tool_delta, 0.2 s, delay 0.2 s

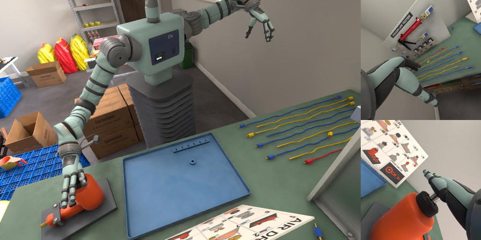R -352 481 275, 15 88 -45, 26 -47 -84, 25, tips 47 87 62, 23 120 81, 4 129 86. L 310 247 813, 0 100 0, -68 0 74, 81, tips 13 10 103, 18 -89 104, 3 -90 105. Base. Camera 609, -6 64 77, 100 10 0

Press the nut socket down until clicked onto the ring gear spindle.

R501495506500500500501t499500500i500500500 L499500500 B500500500
